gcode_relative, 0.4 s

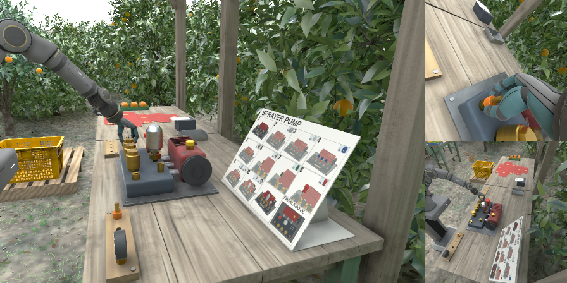R 534 276 93, -1 -2 -100, 94 33 -1, 18, tips 13 21 104, 20 52 105, 2 50 105. Base. Camera 456 -864 412, 35 90 -27, 93 -36 3

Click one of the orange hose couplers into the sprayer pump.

G91 G1 X0.4 Y-0.1 Z16.1 A0.0 B0.0 C0.0 S36.3
M100 (thumb) 0.2 -12.4 0.0
M100 (index) 0.0 12.4 -0.6
M100 (middle) 0.8 13.9 0.1
